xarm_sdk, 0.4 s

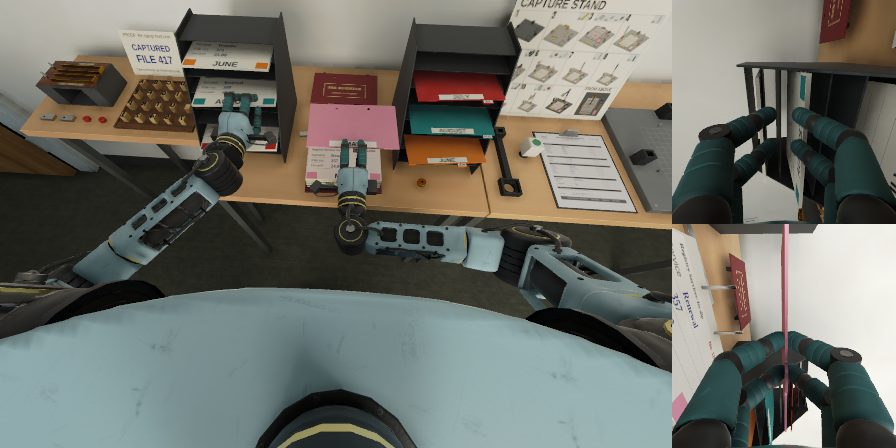R 496 -10 174, 100 3 2, -2 0 100, 0, tips 19 -5 130, 19 8 130, -19 8 130, -19 -5 130. L 586 246 200, 99 -1 -12, -12 0 -99, 13, tips 18 15 131, 19 -15 131, -19 -14 131, -19 15 131. Base. Head 4 67. Camera 111 5 615, 39 2 -92, 6 -100 0
right.set_servo_cartesian([496.5, -10.0, 174.4, 88.8, -0.1, 91.5])
right.set_gripper_position(0)
right.move_thumb(18.6, -4.6, 130.0)
right.move_index(18.6, 7.9, 130.2)
right.move_middle(-18.6, 7.7, 129.9)
right.move_ring(-18.6, -4.9, 129.7)
left.set_servo_cartesian([585.6, 246.4, 199.9, -97.2, -0.1, -90.5])
left.set_gripper_position(101)
left.move_thumb(18.4, 15.0, 131.0)
left.move_index(18.6, -14.5, 131.3)
left.move_middle(-18.6, -14.4, 130.9)
left.move_ring(-18.6, 14.7, 131.4)
base.move(0.0, 0.0, 0.0)
head.move(3.6, 66.8)

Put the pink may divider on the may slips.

right.set_servo_cartesian([497.3, 9.2, 126.4, 89.1, 0.0, 92.0])
right.move_thumb(18.6, 10.5, 122.0)
right.move_index(18.6, -16.4, 115.7)
right.move_middle(-18.6, -15.8, 116.5)
right.move_ring(-18.6, 17.6, 115.8)
left.set_servo_cartesian([634.0, 312.0, 226.1, -106.0, -0.5, -90.6])
left.set_gripper_position(100)
left.move_index(18.6, -14.0, 131.2)
left.move_middle(-18.6, -14.6, 130.9)
left.move_ring(-18.6, 14.9, 131.5)
base.move(0.0, -0.1, 0.0)
